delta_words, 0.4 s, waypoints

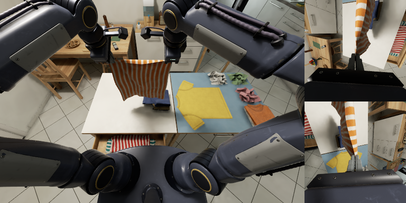R 66 292 411, 0 89 45, -1 -45 89, 1. L -173 293 411, 0 89 45, 0 45 -89, 2. Base. Head 0 56. Camera 1571, 0 83 56, 100 0 0

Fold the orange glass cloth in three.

R left 1 tipaway 0 close 1 L left 2 down 1 tipaway 0 close 2 B441589501
